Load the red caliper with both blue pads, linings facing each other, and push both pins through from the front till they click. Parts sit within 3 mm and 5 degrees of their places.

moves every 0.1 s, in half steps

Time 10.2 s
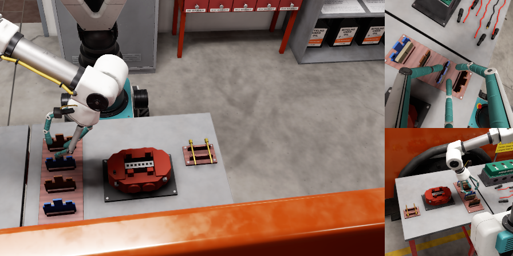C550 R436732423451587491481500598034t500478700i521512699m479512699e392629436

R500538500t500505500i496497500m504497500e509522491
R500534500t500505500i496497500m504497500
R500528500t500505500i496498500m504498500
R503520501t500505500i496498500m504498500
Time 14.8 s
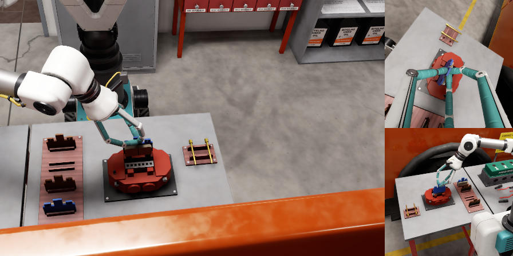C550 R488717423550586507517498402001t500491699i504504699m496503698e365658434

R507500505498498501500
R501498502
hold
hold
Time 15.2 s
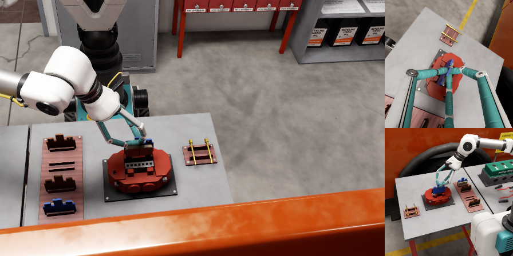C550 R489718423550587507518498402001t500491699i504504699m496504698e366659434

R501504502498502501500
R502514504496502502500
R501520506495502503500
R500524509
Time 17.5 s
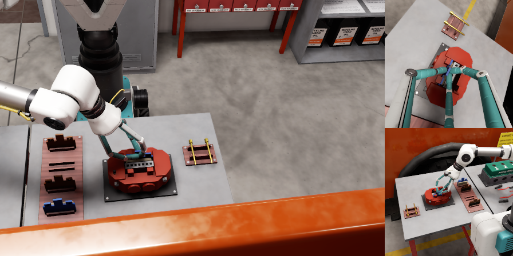C550 R489732424549587505517496402006t500488699i507505699m494505699e366665434

R495456498501502502500t500494500i506503500m494503500
R486444491505510502500t500488500i512506500m488506500
R468452478521536502500t500486500i515508500m485508500
R454468467538566503500t500492500
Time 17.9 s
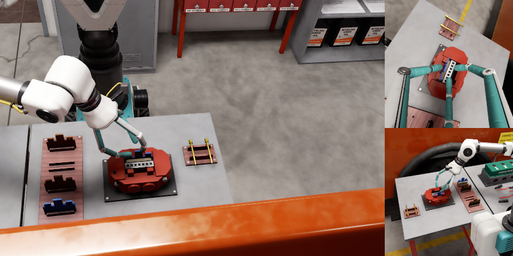C550 R486725422548587505507502400036t500474699i521512699m480512699e364661434

R445486459552590505500e455492518
R441494456560604507500
R441496456563610508500
R441498456564614507500
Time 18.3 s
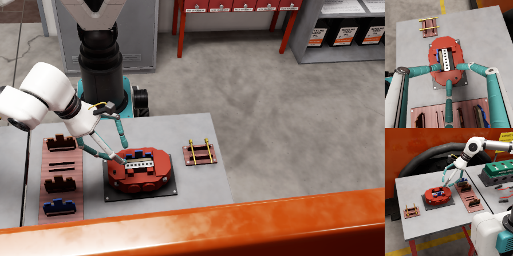C550 R476724414549587506453532418041t500473699i523514699m477514699e357659437

R441498456565616509500e462494517
R442498458565616509500e466488517
R441498456565614509500e470488516
R444498457565614509500e472488516
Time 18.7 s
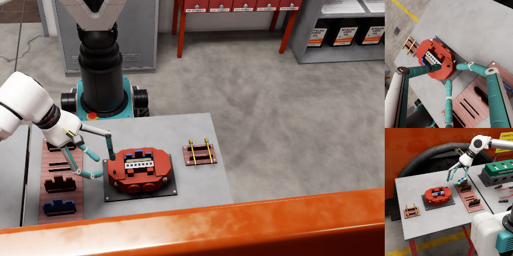C550 R467724407549587507416549478041t500473699i523514699m477514699e351657440

R441500456565614509500e474492516
R442502458566614511500e478492514
R442506458565614512500e480492513
R444508457566614511500e483494511
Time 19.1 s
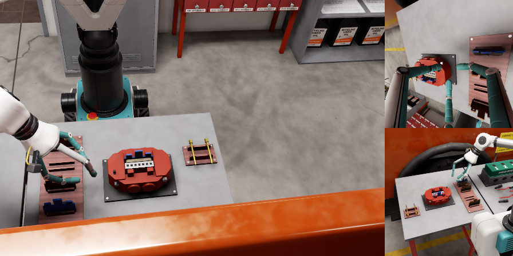C550 R457725400549587508423539550041t500473699i523514699m477514699e347656443

R444514457565614512500
R444514457565612512500
R442520458557598511500
R445522459545578508500
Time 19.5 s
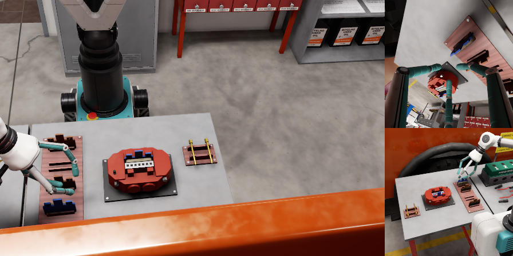C550 R448728392549587509466509594041t500473699i523514699m477514699e345655445

R453522466528550506500
R465516475
R479510486
hold
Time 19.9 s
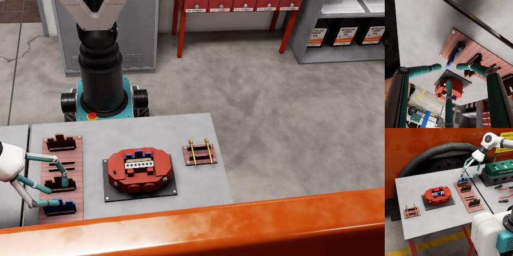C550 R442731388549587509482500598041t500473699i523514699m477514699e343656445

hold
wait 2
R502502504t500504500i496498500m503498500
R504508503
R502518504t500504500i496498500m503498500
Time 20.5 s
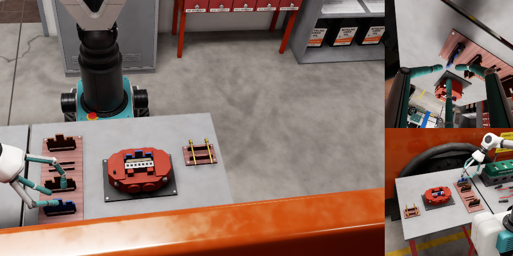C550 R442732388549587509482501598035t500476699i520512699m479512699e343656445

R502528504501500502500t500504500i497497500m503498500
R502532504i497498500m503498500
R502532504t500504500i496498500m503498500e506514495
R502526504500500500500t500504500i496498500m503498500e504512495
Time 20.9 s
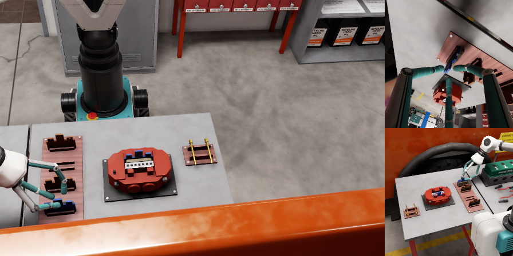C550 R442737388549587509482500598024t500482699i516509699m483510699e344659445

R501518502t500504500i497498500m503498500e504512495
Rt500504500i497498500m503498500e504510495
R501504502t500504500i497498500m503498500
Rt500504500i497498500m503498500
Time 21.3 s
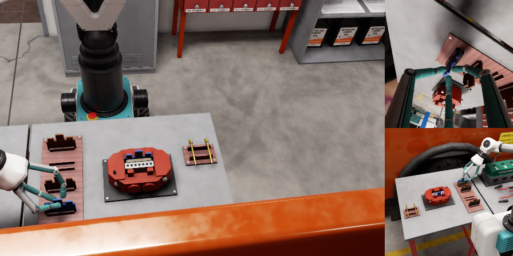C550 R442739388549587509482500598015t500487699i512507699m487508699e344659445

R502498504t500504500i496498500m503498500
Rt500504501m503498501
Rt500499500i496498500m503498500
Rt500498500i496497500m504498500
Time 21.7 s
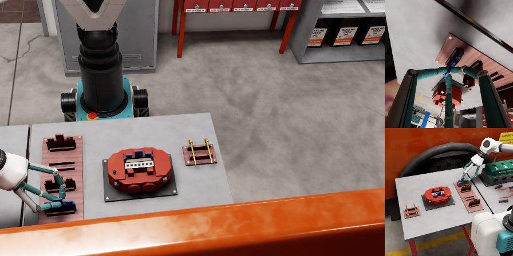C550 R442739388549587509482500598008t500489700i508505699m491505699e344659445

Ri496497500m505497500
Ri501500500
Rm504498500
Rt500503499i496497498m504498498
Rt500508497i489493496m509495496
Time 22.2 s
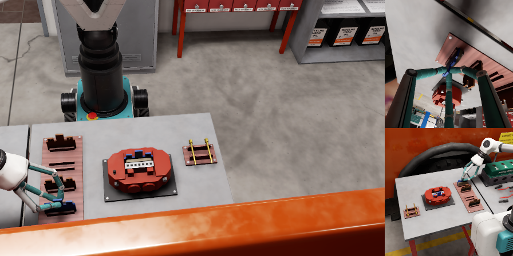C550 R442739388549587509482500598004t500488700i507504699m495503700e344659445

Rt500513495i483490493m514491493
Rt500513495i483490492m515491492
R501490502t500512496i484491493
R501480502
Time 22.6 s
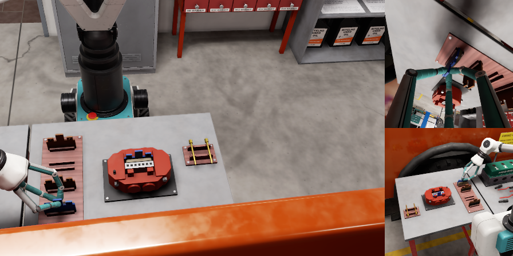C550 R442739388549587509482500598000t500490698i504503699m496502699e344659445

R504456503
R507428505
R524404512
R549390524e520452494
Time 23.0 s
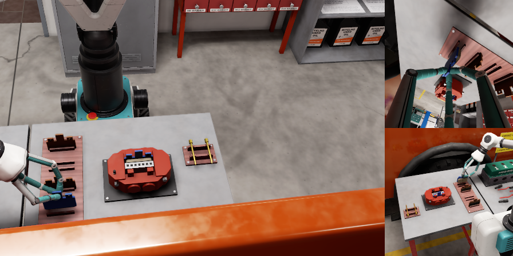C550 R443729389549587509482500598000t500490698i505503699m496503699e344656445

R576394539502500499500e534450487
R601410556503500501500e545448483
R614438569m514491493
R622466579
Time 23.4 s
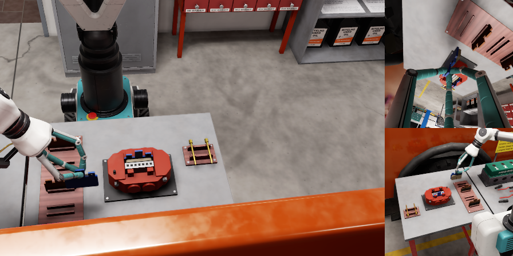C550 R457716396549587510482499598000t500490698i505503699m496503699e350647443

R624486584502500499500
R624496584
R621502577502500499500e574482473
R612506564
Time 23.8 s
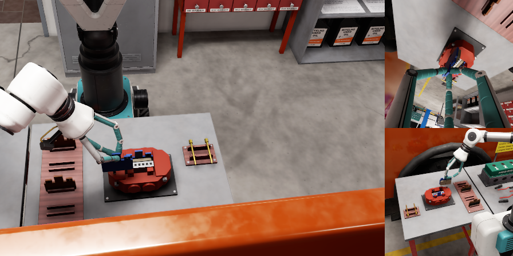C550 R479715410549587511482498598000t500490698i505503699m496503699e361643439

R594510546
R569510530
R545508517
hold
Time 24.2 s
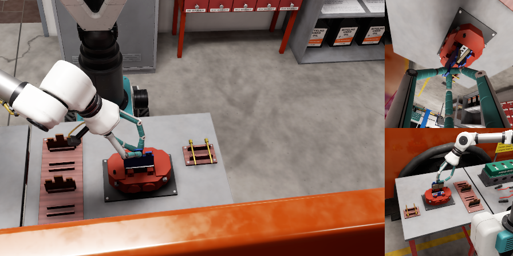C550 R490717415548587511482498598000t500490698i505503699m496503699e371641436

hold
hold
hold
R501504502502498504500
